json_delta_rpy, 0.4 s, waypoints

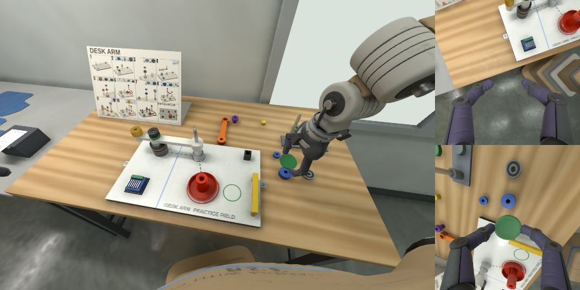R 322 -282 941, 20 -1 -98, -97 14 -20, 44, tips 0 -30 146, 0 31 146. L 357 357 1078, 23 -19 -95, -64 -77 0, 50, tips 0 34 146, 0 -33 147. Base. Head -13 49. Camera 100 -17 1322, 64 -15 -75, -22 -98 0

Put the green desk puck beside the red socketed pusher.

{"right": {"position": {"x": -7.2, "y": 41.8, "z": 4.4}, "rotation": {"roll": -5.1, "pitch": 2.6, "yaw": 30.6}, "grip": 0.23, "thumb": {"thumb_x": 0.0, "thumb_y": 10.7, "thumb_z": -2.3}, "index": {"index_x": 0.0, "index_y": -15.3, "index_z": -3.7}}, "left": {"position": {"x": 0.0, "y": 0.3, "z": -0.3}, "rotation": {"roll": -0.1, "pitch": 0.0, "yaw": 0.0}, "thumb": {"thumb_x": 0.0, "thumb_y": 0.7, "thumb_z": 0.0}, "index": {"index_x": 0.0, "index_y": 0.2, "index_z": 0.0}}}
